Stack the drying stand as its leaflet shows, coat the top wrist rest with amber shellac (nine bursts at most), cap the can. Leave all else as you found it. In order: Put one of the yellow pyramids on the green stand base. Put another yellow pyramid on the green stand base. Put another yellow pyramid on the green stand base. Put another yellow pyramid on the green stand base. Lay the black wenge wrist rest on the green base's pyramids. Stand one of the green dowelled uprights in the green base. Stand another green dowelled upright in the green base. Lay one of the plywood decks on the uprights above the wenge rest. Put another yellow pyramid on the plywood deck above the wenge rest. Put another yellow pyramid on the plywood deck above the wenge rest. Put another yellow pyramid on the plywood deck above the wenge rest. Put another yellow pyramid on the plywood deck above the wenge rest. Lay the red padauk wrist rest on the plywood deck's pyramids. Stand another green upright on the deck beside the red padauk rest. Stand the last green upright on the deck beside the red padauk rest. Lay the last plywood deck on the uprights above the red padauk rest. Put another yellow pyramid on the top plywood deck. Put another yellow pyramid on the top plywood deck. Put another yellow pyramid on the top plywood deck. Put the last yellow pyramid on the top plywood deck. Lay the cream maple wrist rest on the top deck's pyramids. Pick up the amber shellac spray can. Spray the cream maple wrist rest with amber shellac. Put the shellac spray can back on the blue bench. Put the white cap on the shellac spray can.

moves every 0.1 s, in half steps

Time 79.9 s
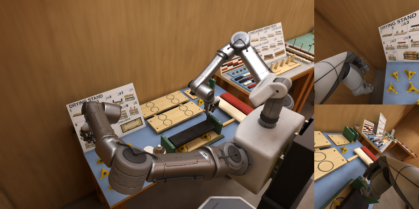C538 R576731527501600500563499578030t515528634i525574635m506573635r489544571e612632550 L428699439500600500595500470039t514477634i526422636m506421635r490457571e482633350

R412502545501428501500e486494491
R413504546500428503500e494500497
R413508546500428503500e501502501
R413512546503428503500
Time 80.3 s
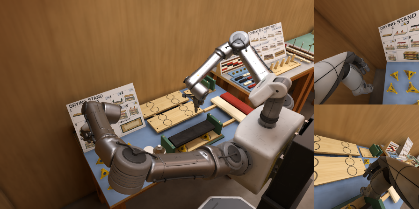C538 R558732537502600500517499599030t515528634i525574635m506573635r489544571e610631549 L428699439500600500595500470039t514477634i526422636m506421635r490457571e482633350

R412520545501426504500
R412528545501426504500
R419542543500432503500
R425562541501438504500
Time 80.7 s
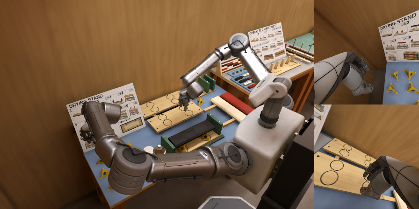C538 R539737546501600501467499594030t515528634i525574635m506573635r489544571e611636552 L428699439500600500595500470039t514477634i526422636m506421635r490457571e482633350

R443570531501452504500
R470564515500472503500e482544510
R491544506500488503500
hold
